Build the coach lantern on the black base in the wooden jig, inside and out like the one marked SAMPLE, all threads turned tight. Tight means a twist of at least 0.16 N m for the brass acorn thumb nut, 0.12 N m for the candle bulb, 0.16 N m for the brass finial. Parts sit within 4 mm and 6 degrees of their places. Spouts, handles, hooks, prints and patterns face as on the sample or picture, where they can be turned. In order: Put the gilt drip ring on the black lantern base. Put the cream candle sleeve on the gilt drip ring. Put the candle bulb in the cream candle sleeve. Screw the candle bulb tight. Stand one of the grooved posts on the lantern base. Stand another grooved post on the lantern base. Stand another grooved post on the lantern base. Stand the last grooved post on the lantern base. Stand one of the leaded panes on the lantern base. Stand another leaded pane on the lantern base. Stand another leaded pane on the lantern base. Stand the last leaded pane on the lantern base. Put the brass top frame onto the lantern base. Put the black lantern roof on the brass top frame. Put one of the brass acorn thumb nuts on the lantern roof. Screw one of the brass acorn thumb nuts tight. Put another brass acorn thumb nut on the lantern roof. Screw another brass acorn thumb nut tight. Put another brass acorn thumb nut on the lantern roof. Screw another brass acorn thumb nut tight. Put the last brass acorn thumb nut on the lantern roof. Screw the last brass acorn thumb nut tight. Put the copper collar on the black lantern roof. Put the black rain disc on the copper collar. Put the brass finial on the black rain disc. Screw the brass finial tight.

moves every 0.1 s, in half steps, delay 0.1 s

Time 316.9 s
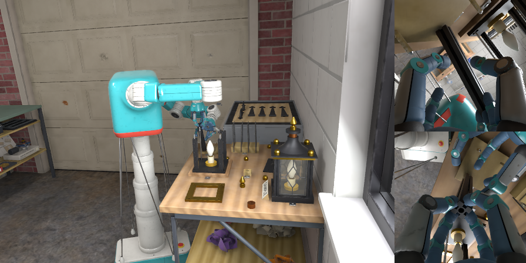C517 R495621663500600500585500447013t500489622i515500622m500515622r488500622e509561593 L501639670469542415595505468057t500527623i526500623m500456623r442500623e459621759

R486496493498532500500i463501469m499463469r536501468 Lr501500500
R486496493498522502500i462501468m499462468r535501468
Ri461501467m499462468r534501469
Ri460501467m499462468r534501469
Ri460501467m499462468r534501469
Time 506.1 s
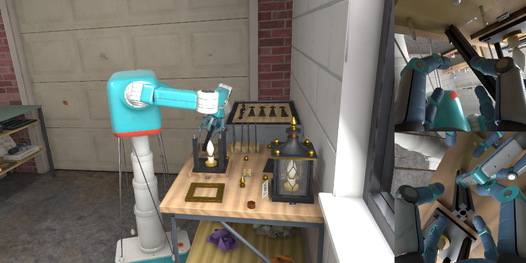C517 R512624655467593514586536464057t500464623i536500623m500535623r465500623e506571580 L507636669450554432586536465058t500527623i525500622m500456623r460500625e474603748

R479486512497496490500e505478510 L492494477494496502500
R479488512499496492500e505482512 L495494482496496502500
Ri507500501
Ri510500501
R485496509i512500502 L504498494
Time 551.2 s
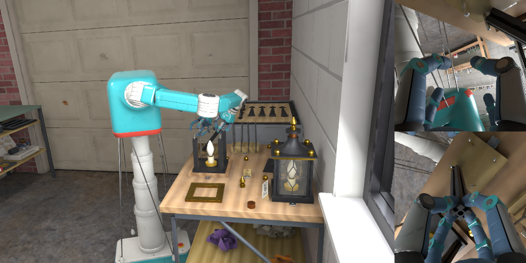C517 R522628653449584519579554470011t500487621i513500622m500512623r488500622e506576584 L492636679449556434586538465058t500527623i525500622m500456623r439500623e466611763

R503482486502510498500
R505484486502510498500
hold
R508484495
hold
R507484492500504500500
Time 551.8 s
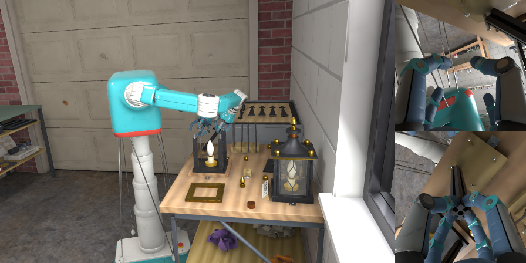C517 R522628652451584521578554468011t500487621i513500622m500512623r488500622e506576583 L492636679449556434586538465058t500527623i525500622m500456623r439500623e466611763

R505484488500510500500
R503486484498518500500
R501486480496520502500
R502486478496522502500
R500488476496522504500
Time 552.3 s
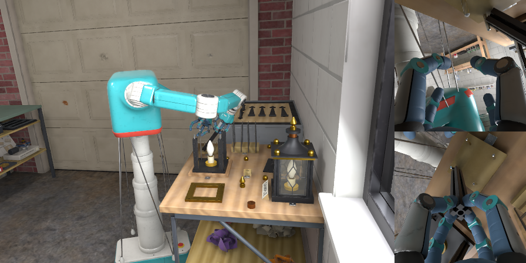C517 R521627651452584525574554459012t500487621i513500623m500512623r488500622e505576579 L493636679449556434586538465058t500527623i525500622m500456623r439500623e466611763

R498490474494524504500
R498490472494524504500
R496490470494524504500
R494492467492524503500
R495492465492522503500i461500466m500464467r533500470
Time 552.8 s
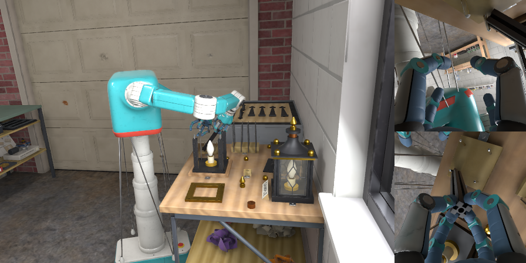C517 R520627649456584532564554446013t500486622i516500624m500512623r490500621e503576573 L493636679449555434586538465058t500527623i525500622m500456623r439500623e466611763

R496494468494514504500
hold
hold
R496494468496506502500
R495494465496508500500
R495494464498508500500
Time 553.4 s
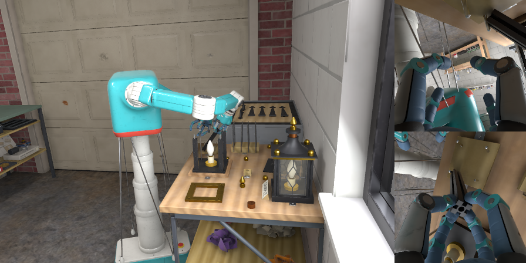C517 R519627648458584534560554441013t500485622i517500624m500512623r490500621e501575570 L493636679449555434586538465058t500527623i525500622m500456623r439500623e466611763

R493496461498506500500
R493496461498506500500
R493496459496506502500
R493496459496506502500
hold
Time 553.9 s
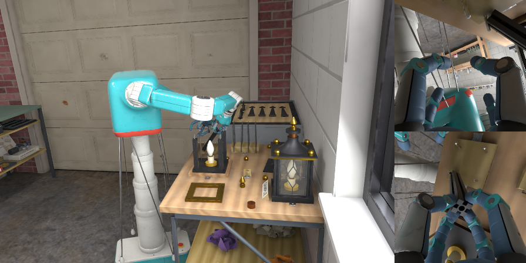C517 R519627647461584538559555440013t500485622i518500625m500512623r491500621e499575566 L493637680449555434586538465058t500527623i525500622m500456623r439500623e466611763

hold
Ri457500464r529500473
Rt500520488i458500474m500475480r516500486
R498498480t500507497i482500494m500494498r505500496
R499498486t500499500i499500500m500506504r497500501
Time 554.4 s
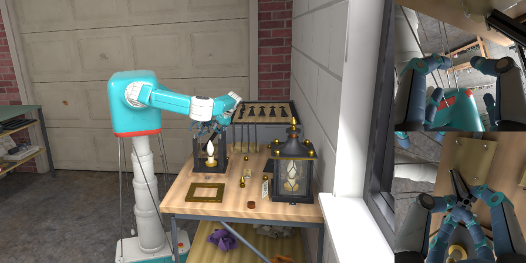C517 R519627646461584539558555440005t500486622i527500627m500505618r501500616e499575565 L493636679449555434586538465058t500527623i525500622m500456623r439500623e466611763

R497498492t500498499i499500499m500507504r496500500
R498498502t500494501i496500498m500506502r495500500
R501496510t500494501i494500498m500505501r494500501
R501498512498500500500t500492501i493500496m500512501r484500505
R497500510498490498500i491500494r482500505
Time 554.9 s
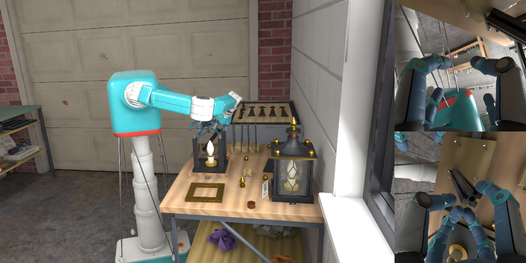C517 R519627647461584537557554438016t500483622i535500628m500513622r497500616e500575567 L493636679449556434586538465058t500527623i525500622m500456623r439500623e466611763

R493502508500480496500t500495501i489500494m500509501r484500505
R493502508500476496500i489500494r489500503
R494504506500474496500i490500495r494500502
R492504505500474494500t500499500i491500496
R492504503500476494500i492500498m500501500r498500501
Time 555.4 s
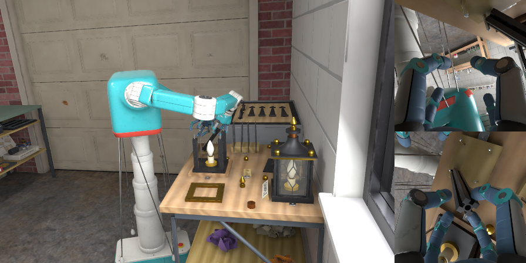C517 R519628649458585530568552449034t500476623i526500621m500524623r477500622e502576573 L493636679449556434586538465058t500527623i525500622m500456623r439500623e466611763

R492502501
R494500500500494500500i493500500
R496498498500498500500
Ri494500500
Rt500503500i500500501m500496500r504500500
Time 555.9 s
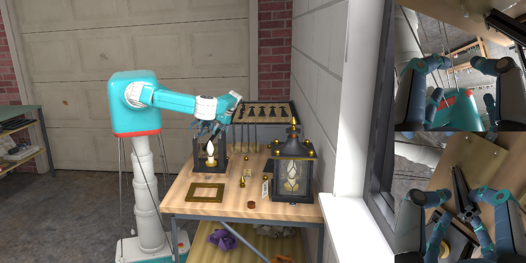C517 R518629650457586526575550457036t500475623i524500622m500525623r476500623e503576575 L493636679449556434586538465058t500527623i525500622m500456623r439500623e466611763

R498498502500494500500t500504500i503500501m500495500r505500500
R502500506500490502500t500504500r505500500
R503498510500488502500t500504500m500495500r505500500
R505498510500488500500t500504500i501500500m500500499r505500500
Rt500504500m500501500r506500500
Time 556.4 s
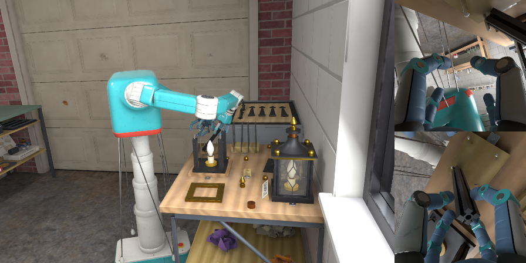C517 R519629651454586523578551463026t500480623i526500623m500520623r481500623e504577578 L493636679449556434586538465058t500527623i525500622m500456623r439500623e466611763

R500496502500498500500t500504500r506500500
Rt500504500r506500500
Rt500504500r506500499
Rt500504500r506500499
R498498500t500504500r501500499
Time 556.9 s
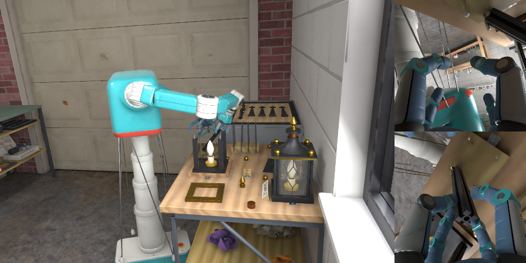C517 R519629652454586522578551464021t500487623i527500623m500521623r488500624e505577580 L493636679449556434586538465058t500527623i525500622m500456623r439500623e466611763

Rt500504500
Rt500504500
Rt500503498i493500498m500493497r508500496
Rt500510493i481500492m500480490r520500488
Rt500517488i472500486m500471483r528500480
